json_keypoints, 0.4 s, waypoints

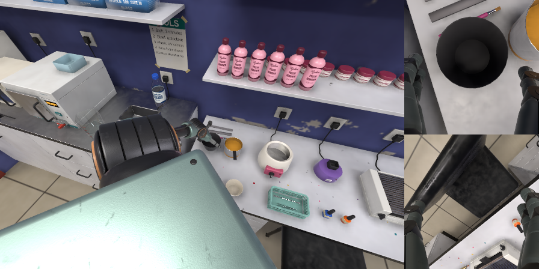R 544 -237 1033, 0 0 -100, 0 100 0, 126, tips 0 -75 146, 12 74 147, -12 74 147. L 412 625 871, 41 23 -88, 42 -91 -3, 126, tips 0 75 145, 12 -74 147, -12 -74 147. Camera 88 71 1676, 29 58 -76, 89 -46 0
{"right": {"points": [544.1, -236.3, 1153.4, 543.9, -309.6, 1033.6, 543.9, -163.5, 1033.3], "thumb": [0.0, -74.9, 145.6], "index": [11.5, 73.6, 146.7], "middle": [-11.5, 73.6, 146.7]}, "left": {"points": [362.5, 598.3, 976.7, 442.7, 559.3, 868.2, 381.0, 691.6, 873.3], "thumb": [0.0, 74.9, 145.5], "index": [11.5, -73.9, 146.6], "middle": [-11.5, -74.0, 147.0]}}

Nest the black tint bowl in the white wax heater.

{"right": {"points": [544.8, -236.4, 1153.1, 544.7, -309.6, 1033.2, 544.6, -163.5, 1033.0]}, "left": {"points": [384.7, 616.2, 958.0, 461.0, 569.9, 849.5, 412.7, 707.6, 855.0], "thumb": [0.0, 74.8, 145.5], "index": [11.5, -73.6, 146.7], "middle": [-11.5, -73.3, 146.8]}}
